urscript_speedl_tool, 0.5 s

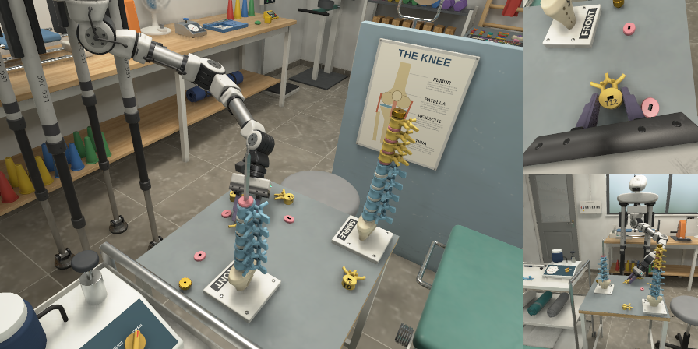R -15 667 765, -17 74 -65, -96 1 26, 39. Base. Camera 1407, 3 56 83, 100 -5 0

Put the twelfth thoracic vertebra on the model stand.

speedl(in_tool([0.146, 0.030, -0.118, 0.33, 0.00, -0.35]), a=5)
rq_move(182)
set_base([0.000, 0.000, 0.000])
